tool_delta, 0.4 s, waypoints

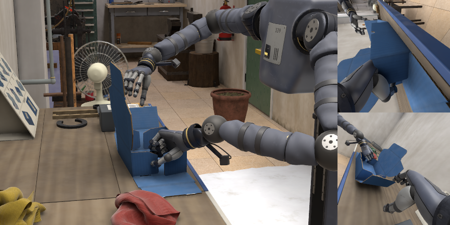R -106 418 1871, -16 85 -50, -25 -53 -81, 79, tips 15 1 125, 21 93 127, 4 97 125, -13 97 122, -28 94 107. L -55 519 1470, -79 57 -20, 27 4 -96, 0, tips 14 -36 107, 20 -49 107, 7 -46 61, -10 -43 56, -22 -42 51. Base. Camera 1372, 0 24 97, 100 0 0

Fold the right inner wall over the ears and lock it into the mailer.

R495486527500500500488t500506499i500496498m500490500r500491500l500495502 L507501506500502500500t511469470i505519486m500501502r500500500l500500500
